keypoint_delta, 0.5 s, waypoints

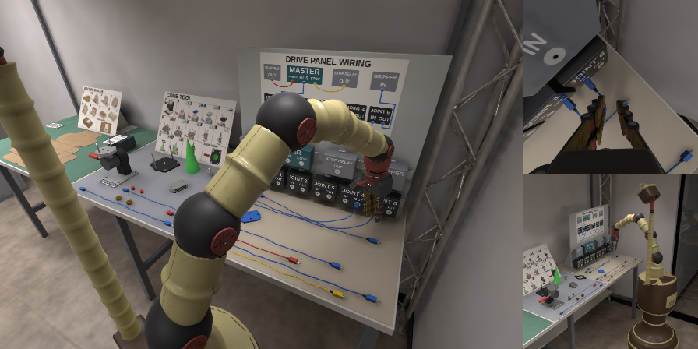R 380 634 723, 18 98 7, 36 1 -93, 24. Base. Camera 736, -1 54 84, 100 3 0

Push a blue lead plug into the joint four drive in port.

R490511494526501477479501473
